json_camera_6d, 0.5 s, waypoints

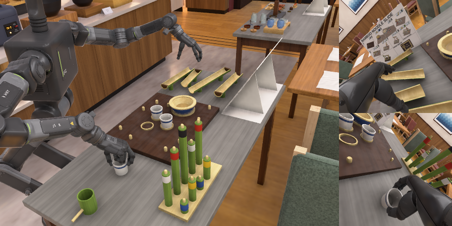R -186 185 1122, 6 84 54, 99 -9 4, 48, tips 15 14 124, 24 76 125, 6 76 125, -10 40 59, -21 40 54. L 103 -295 1604, 6 84 54, -93 -15 34, 96, tips 15 12 123, 21 -106 124, 4 -106 125, -13 -107 122, -28 -104 102. Base. Camera 801, -6 -84 -54
{"right": {"position": [-0.186, 0.185, 1.122], "rotation": [-0.087, -0.538, 0.839, 0.995, -0.094, 0.043], "gripper": 0.048, "thumb": [0.015, 0.014, 0.124], "index": [0.024, 0.076, 0.125], "middle": [0.006, 0.076, 0.125], "ring": [-0.010, 0.040, 0.059], "little": [-0.021, 0.040, 0.054]}, "left": {"position": [0.103, -0.295, 1.604], "rotation": [-0.367, 0.523, -0.769, -0.928, -0.149, 0.341], "gripper": 0.096, "thumb": [0.015, 0.012, 0.123], "index": [0.021, -0.106, 0.124], "middle": [0.004, -0.106, 0.125], "ring": [-0.013, -0.107, 0.122], "little": [-0.028, -0.104, 0.102]}, "base": [0.000, 0.000, 0.000]}

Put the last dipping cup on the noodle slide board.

{"right": {"position": [-0.127, 0.105, 1.157], "rotation": [-0.206, -0.520, 0.829, 0.977, -0.163, 0.141], "gripper": 0.033, "thumb": [0.015, 0.025, 0.123], "index": [0.024, 0.070, 0.125], "middle": [0.006, 0.070, 0.124], "ring": [-0.011, 0.042, 0.056], "little": [-0.021, 0.041, 0.052]}, "left": {"position": [0.103, -0.295, 1.604], "rotation": [-0.367, 0.522, -0.770, -0.928, -0.148, 0.342], "gripper": 0.096, "thumb": [0.015, 0.012, 0.123], "index": [0.021, -0.106, 0.124], "middle": [0.004, -0.106, 0.125], "ring": [-0.013, -0.107, 0.122], "little": [-0.028, -0.104, 0.102]}, "base": [0.000, 0.000, 0.000]}
